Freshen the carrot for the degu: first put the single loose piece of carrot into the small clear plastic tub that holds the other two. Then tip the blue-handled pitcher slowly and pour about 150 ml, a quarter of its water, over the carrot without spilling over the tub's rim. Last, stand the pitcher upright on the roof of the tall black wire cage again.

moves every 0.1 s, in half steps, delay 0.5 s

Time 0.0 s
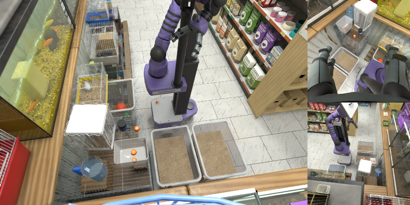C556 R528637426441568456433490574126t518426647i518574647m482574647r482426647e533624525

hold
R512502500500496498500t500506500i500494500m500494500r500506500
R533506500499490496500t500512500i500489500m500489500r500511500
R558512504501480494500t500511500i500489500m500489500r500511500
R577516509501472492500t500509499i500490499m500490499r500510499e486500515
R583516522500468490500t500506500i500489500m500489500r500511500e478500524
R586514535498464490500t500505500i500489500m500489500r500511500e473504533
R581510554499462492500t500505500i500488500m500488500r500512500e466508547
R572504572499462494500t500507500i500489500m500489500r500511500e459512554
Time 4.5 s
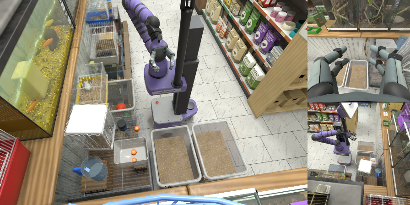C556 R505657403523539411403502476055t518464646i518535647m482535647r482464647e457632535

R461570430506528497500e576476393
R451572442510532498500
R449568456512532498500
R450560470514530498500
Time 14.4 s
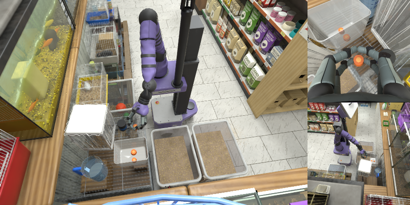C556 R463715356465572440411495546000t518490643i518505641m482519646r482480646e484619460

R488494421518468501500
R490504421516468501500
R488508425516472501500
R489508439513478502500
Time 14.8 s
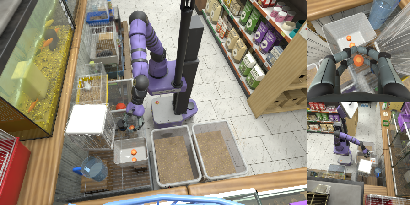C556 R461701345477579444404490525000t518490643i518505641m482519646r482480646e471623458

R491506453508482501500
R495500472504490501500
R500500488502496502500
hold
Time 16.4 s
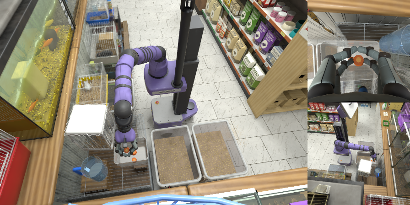C556 R457710318496591458402488485000t518490643i518505641m482519646r482480646e457655427

R500526500
R502516500
hold
hold
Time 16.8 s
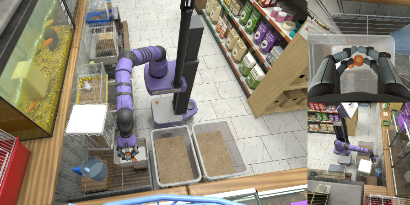C556 R457723318496591458402488485000t518490643i518505641m482519646r482480646e455657426

hold
hold
hold
R500496502
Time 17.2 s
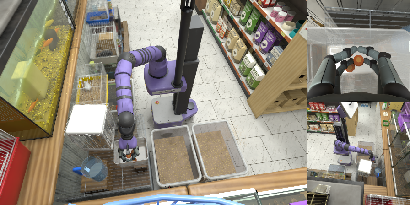C556 R457729318496591458402488485000t518490643i518505641m482519646r482480646e455659426

hold
R500498500
hold
R500500500
hold
Rt500499501i500501501m500486495r500515495
Rt500493502i500509503m500494497r500507497
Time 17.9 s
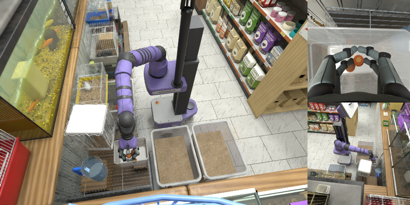C556 R457729318496591458402488485000t518490643i518505641m482519646r482480646e455659426

Rt500486503i500519505m500504500r500497500
Rt500484503i500521504m500508500r500492500
Rm500509501r500492501
Ri500508501
Rm500503500r500498500
hold
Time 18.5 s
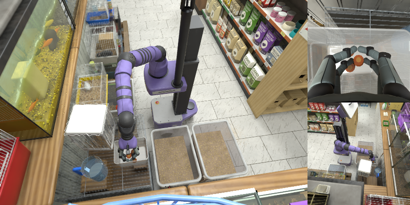C556 R457729318496591458402488485003t518488644i518507642m482519646r482480646e455659426

R500492500m500499500
R500476500
R500456500
R502434502
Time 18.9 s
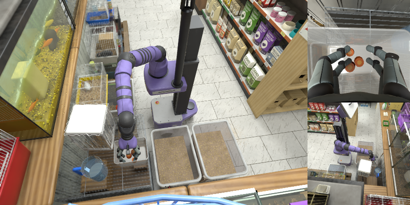C556 R457729318496591458402488485039t518472646i518527646m482529647r482472647e455659426

R502420500
R500418500
R500430500
R500446500
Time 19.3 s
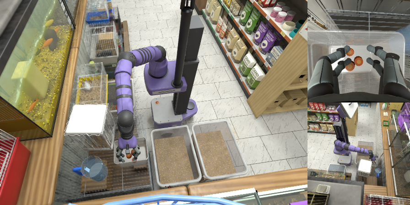C556 R457724318496591458402488485039t518472647i518528646m482528647r482472646e455658426

R500466500
R500486500
hold
hold
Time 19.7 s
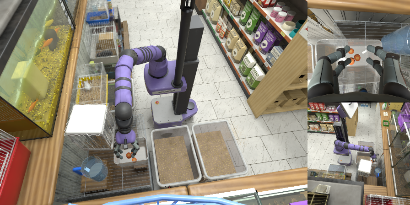C556 R457709318496591458402488485039t518472647i518528646m482528647r482472646e457655427

hold
hold
hold
hold
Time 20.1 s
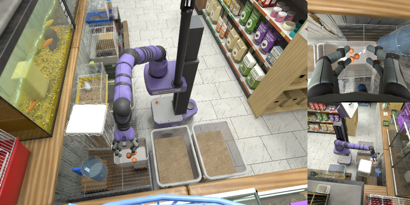C556 R457703318496591458402488485039t518472647i518528646m482528647r482472646e459654427

R491498496498506500500t500495500i500506500m500505500r500495500
R482496489494512501500t500489500i500511500m500511500r500489500
R472494481492516501500t500485500i500516500m500516500r500485500
R465492476490522502500t500483500i500518500m500518500r500482500
R461492475488526502500t500482500i500518500m500519500r500482500
R461492475486528502500t500482500i500518500m500519500r500481500
R464492478486528502500t500484500i500518500m500518500r500482500
R468494481486528502500t500483500i500518500m500518500r500482500
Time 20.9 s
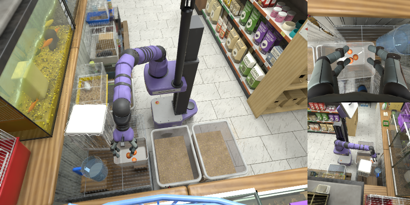C556 R454702316493590456401488491054t518465647i518535646m482534647r482465646e460655426

R471494485486528502500t500487500i500514500m500514499r500486500
R473494487486528502500
R474494489486528502500i500503500
R476494490486528502500t500499500e521496494
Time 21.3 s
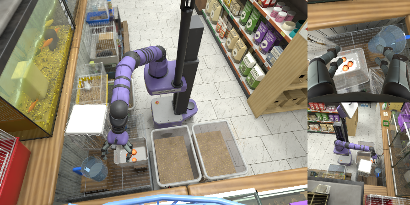C556 R447700311484586451401486509093t518445647i518554647m482554647r482446647e461656424

R478494492487528504500
R479496494487528504500
R479496494486528502500
R481496493488528502500
